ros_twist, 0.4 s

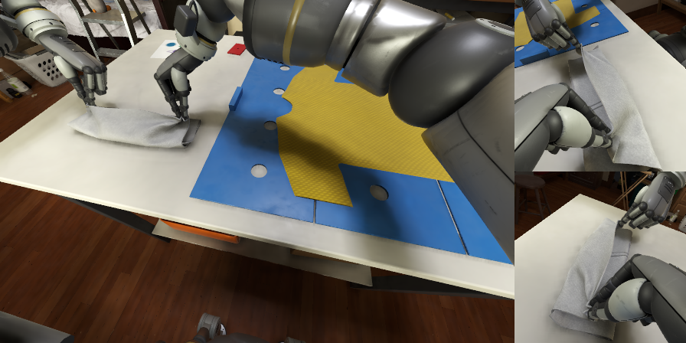R 642 229 854, -40 -8 -91, 6 99 -11, 0, tips 10 33 106, 14 44 106, 5 37 56, -8 35 50, -18 34 45. L 636 440 852, -43 10 -90, -12 98 17, 0, tips 10 -34 106, 14 -43 105, 5 -37 55, -8 -35 49, -18 -35 44. Head 12 57. Camera 391 15 1082, 53 12 -84, 21 -98 0

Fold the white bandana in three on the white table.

right_twist: {linear: {x: 0.033, y: 0.002, z: -0.050}, angular: {x: -0.01, y: 0.37, z: -0.01}}
right_gripper: {position: 0.000}
right_thumb: {thumb_x: 0.000, thumb_y: -0.005, thumb_z: 0.001}
right_index: {index_x: -0.002, index_y: 0.005, index_z: 0.002}
right_middle: {middle_x: 0.000, middle_y: 0.000, middle_z: 0.000}
right_ring: {ring_x: 0.000, ring_y: 0.000, ring_z: 0.000}
right_little: {little_x: 0.000, little_y: 0.000, little_z: 0.000}
left_twist: {linear: {x: 0.031, y: 0.002, z: -0.048}, angular: {x: 0.00, y: 0.43, z: 0.00}}
left_gripper: {position: 0.000}
left_thumb: {thumb_x: 0.001, thumb_y: -0.007, thumb_z: -0.003}
left_index: {index_x: 0.002, index_y: 0.008, index_z: -0.003}
left_middle: {middle_x: 0.000, middle_y: 0.000, middle_z: -0.004}
left_ring: {ring_x: 0.000, ring_y: 0.000, ring_z: 0.000}
left_little: {little_x: -0.001, little_y: -0.001, little_z: -0.003}
head: {pan: 0.00, tilt: 0.00}
